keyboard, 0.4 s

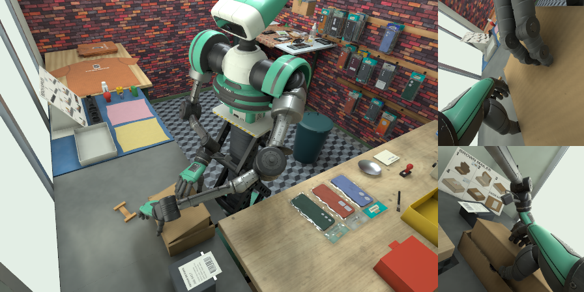R -91 766 618, -11 90 -41, -55 -40 -73, 62, tips 15 8 124, 21 84 125, 4 85 125, -13 84 122, -27 86 109. L -222 810 537, -23 96 -12, 52 2 -85, 66, tips 15 -6 125, 20 -87 125, 4 -87 126, -13 -88 122, -27 -90 109. Base. Camera 869, 1 63 77, 100 -2 0

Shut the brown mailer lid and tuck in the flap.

R> d11 r7 w4 i14 e2 l2 x8 thumb 2 7 0 index 0 -4 0 ring 0 -5 0 little 0 -4 0 L> x1
